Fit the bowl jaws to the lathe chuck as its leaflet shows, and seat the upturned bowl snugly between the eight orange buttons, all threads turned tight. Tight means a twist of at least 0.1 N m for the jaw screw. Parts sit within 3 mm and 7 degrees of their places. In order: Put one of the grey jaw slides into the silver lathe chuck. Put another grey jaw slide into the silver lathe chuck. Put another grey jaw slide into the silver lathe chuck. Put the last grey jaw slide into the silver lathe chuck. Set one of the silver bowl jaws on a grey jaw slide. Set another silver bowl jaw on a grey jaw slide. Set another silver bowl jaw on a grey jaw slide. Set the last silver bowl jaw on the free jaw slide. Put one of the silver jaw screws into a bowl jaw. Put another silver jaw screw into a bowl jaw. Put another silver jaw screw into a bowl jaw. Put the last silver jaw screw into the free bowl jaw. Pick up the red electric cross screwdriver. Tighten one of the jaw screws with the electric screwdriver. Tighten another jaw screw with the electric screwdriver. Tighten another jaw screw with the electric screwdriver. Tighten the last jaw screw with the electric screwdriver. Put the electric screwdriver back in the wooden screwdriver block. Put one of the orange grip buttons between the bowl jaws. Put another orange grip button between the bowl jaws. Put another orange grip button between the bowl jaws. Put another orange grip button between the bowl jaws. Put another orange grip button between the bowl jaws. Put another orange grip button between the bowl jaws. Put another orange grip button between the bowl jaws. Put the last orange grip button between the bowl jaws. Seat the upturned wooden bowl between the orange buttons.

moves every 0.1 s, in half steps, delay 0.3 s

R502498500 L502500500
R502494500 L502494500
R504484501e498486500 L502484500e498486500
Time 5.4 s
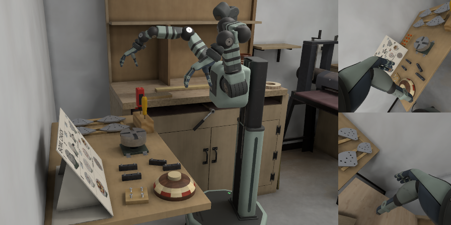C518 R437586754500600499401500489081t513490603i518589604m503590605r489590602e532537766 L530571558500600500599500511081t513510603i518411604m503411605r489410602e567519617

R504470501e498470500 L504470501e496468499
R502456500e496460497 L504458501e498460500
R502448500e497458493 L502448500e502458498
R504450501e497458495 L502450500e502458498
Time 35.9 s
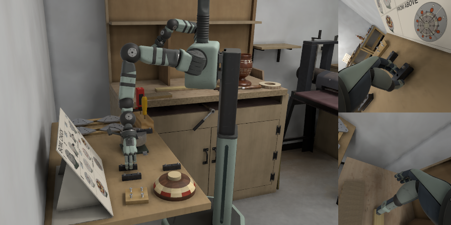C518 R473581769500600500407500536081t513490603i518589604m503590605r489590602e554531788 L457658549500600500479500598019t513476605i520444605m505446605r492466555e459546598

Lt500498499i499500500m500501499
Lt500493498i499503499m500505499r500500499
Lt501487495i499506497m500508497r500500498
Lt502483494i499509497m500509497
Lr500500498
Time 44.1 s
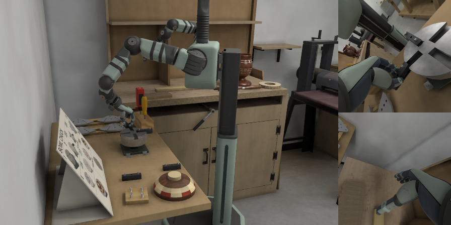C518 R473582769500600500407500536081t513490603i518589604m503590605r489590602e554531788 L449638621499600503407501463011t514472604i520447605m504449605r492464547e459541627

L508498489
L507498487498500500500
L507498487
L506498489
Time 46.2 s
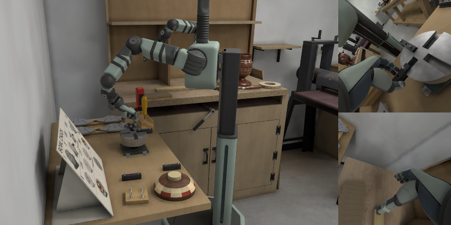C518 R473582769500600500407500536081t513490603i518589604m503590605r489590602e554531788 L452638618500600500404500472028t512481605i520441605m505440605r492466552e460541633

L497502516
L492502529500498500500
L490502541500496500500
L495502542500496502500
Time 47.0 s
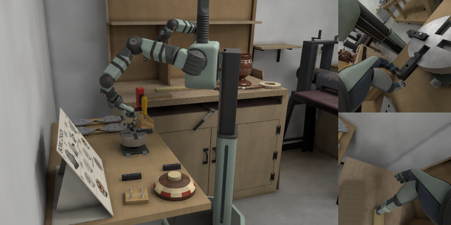C518 R472582769500600500407500536081t513490603i518589604m503590605r489590602e554531788 L450639628500600500405500470028t512481604i520441605m505440605r492466555e461541636

L515500477
L510500473
L510500473t502499500
L508500481
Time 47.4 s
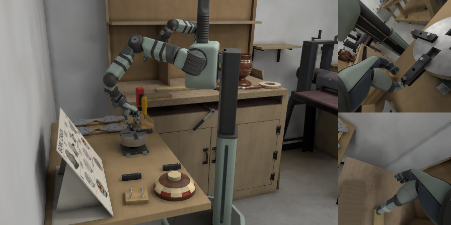C518 R473582770500600500407500536081t513490603i518589604m503590605r489590602e554531788 L454639627500600500405500469029t511482604i520441605m505440605r492466555e462540638

L504500489
hold
L502500500
L499500506
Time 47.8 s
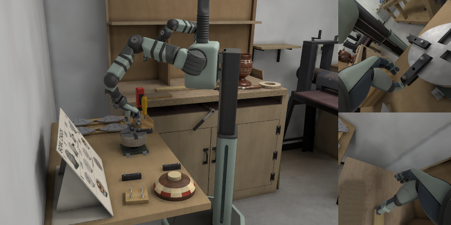C518 R473582769500600500407500536081t513490603i518589604m503590605r489590602e554531788 L455639624500600500405500469028t512481604i520441605m505440605r492466555e462540638

L498500512
L498498508
hold
hold
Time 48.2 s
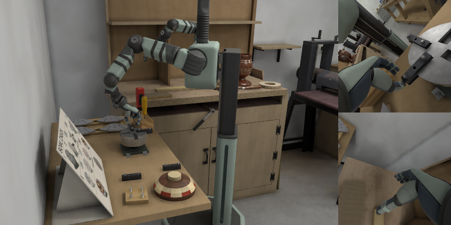C518 R473582769500600500407500536081t513490603i518589604m503590605r489590602e554531788 L455639625500600500405500469028t513481604i520441605m505440605r492466555e462541637

L502500498
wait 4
L503500496
hold
hold
L501494496
L501490496e500490492
L503482496e502478488
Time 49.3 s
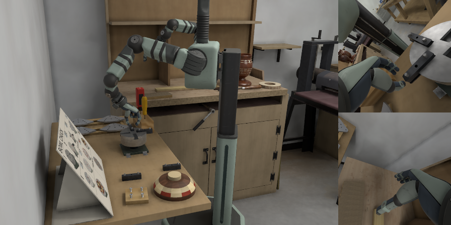C518 R473582769500600500407500536081t513490603i518589604m503590605r489590602e554531788 L455639626500600500405500469028t513481604i520440605m505440605r492466555e462540638

L505474495500498500500e506472489
L511468486500492500500
L520464473502484500500
L530470453502476500500
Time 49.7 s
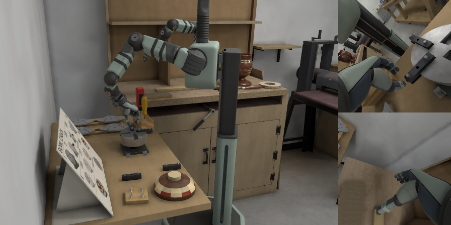C518 R473582769500600500407500536081t513490603i518589604m503590605r489590602e554531788 L455636625500600500405500469028t513481604i520441605m505440605r492466555e462538637

L540478435500466500500
L549488422500458500500
L554496415500454500500
L557506412500452500500
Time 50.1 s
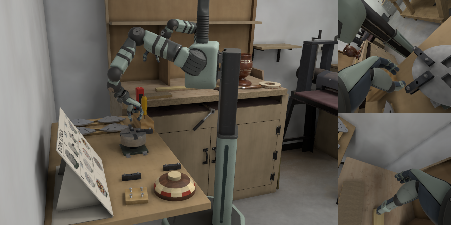C518 R473582770500600500407500536081t513490603i518589604m503590605r489590602e554531788 L460629618500600500411500455028t513481604i520440605m505440605r492466555e464531633

L557514412500452500500
L557520412500452500500
L557524414498452500500
L556528416498454500500
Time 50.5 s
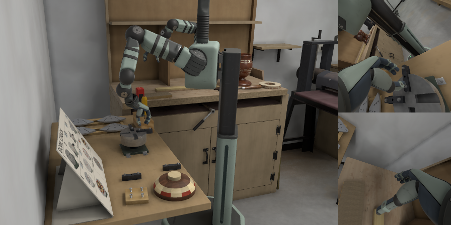C518 R473581769500600500407500536081t513490603i518589604m503590605r489590602e554531788 L471629599499600500432500426028t513481604i520440605m505440605r492466555e463529617

L556530416500454500500
L554530417500454500500
L554528417500454500500
L554528417500454500500
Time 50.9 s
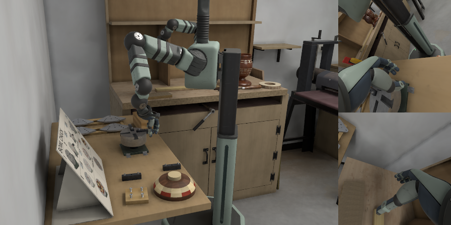C518 R473581769500600500407500536081t513490603i518589604m503590605r489590602e554531788 L483635580500600500464500407028t513481604i520440605m505440605r492466555e464534593

L553528421498454500500
L547526432498460500500
L538520443500468500500
L526512461500478502500
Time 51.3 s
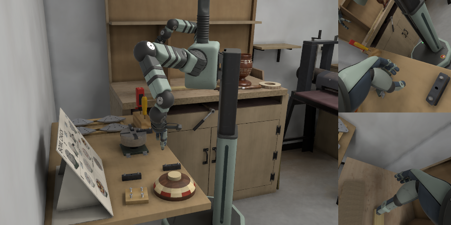C518 R473581769500600500407500536081t513490603i518589604m503590605r489590602e554531788 L495642561500600500499500400028t513481604i520440605m505440605r492466555e477541568

L517508477498486502500
L508504491498494500500
hold
L502498502500500500500
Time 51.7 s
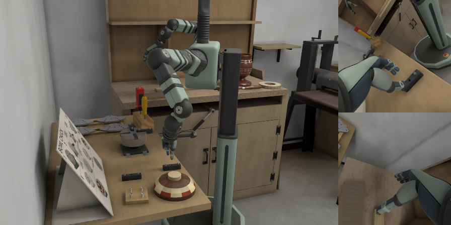C518 R473581769500600500407500536081t513490603i518589604m503590605r489590602e553531788 L503646549500600500522500402028t513481604i520440605m505440605r492466555e491547554

L502498500
hold
hold
hold
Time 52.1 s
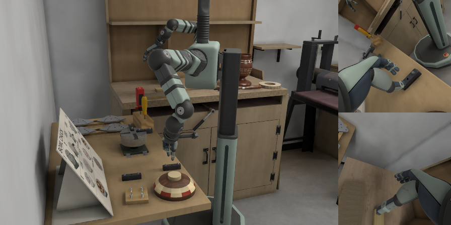C518 R472582769500600500407500536081t513490603i518589604m503590605r489590602e553531788 L503647549500600500523500403028t513481604i520440605m505440605r492466555e492547553

hold
hold
hold
L502498502
L501498504
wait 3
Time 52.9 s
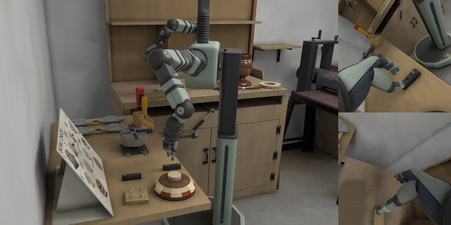C518 R473581769500600500407500536081t513490603i518589604m503590605r489590602e553531788 L503646549500600500522500403028t513481604i520440605m505440605r492466555e492547553

L502506500
L502514500
L502526498
L502536498
